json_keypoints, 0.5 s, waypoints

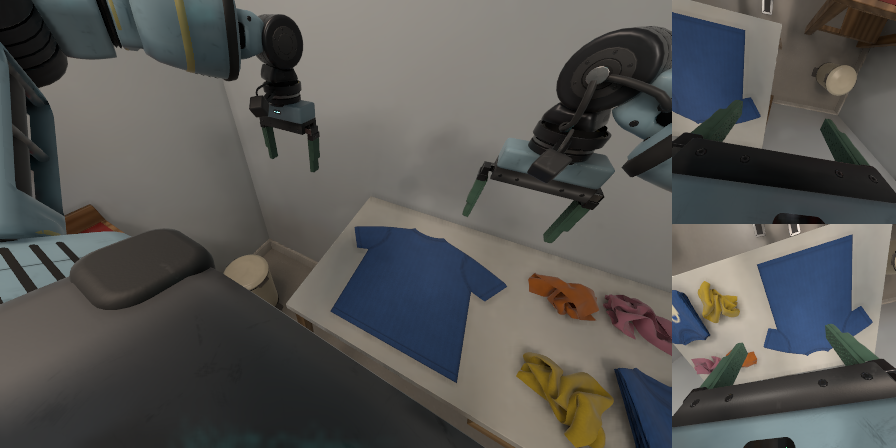R 496 -56 1177, 0 0 -100, 0 100 0, 110. L 466 377 1186, 0 0 -100, 0 100 0, 110. Base. Head 32 43. Camera 111 43 1428, 62 38 -68, 52 -85 0
{"right": {"points": [495.8, -55.7, 1297.4, 496.1, -120.7, 1177.4, 496.0, 9.3, 1177.4]}, "left": {"points": [465.3, 377.2, 1306.1, 465.5, 442.1, 1186.1, 465.6, 312.1, 1186.2]}, "base": [0.0, 0.0, 0.000], "head": [0.550, 0.752]}

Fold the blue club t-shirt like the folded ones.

{"right": {"points": [493.1, -56.3, 1297.5, 495.2, -120.8, 1177.3, 495.2, 9.2, 1177.8]}, "left": {"points": [464.4, 377.1, 1306.1, 464.6, 442.1, 1186.2, 464.7, 312.1, 1186.1]}, "base": [31.9, 37.9, 0.028], "head": [0.548, 0.750]}
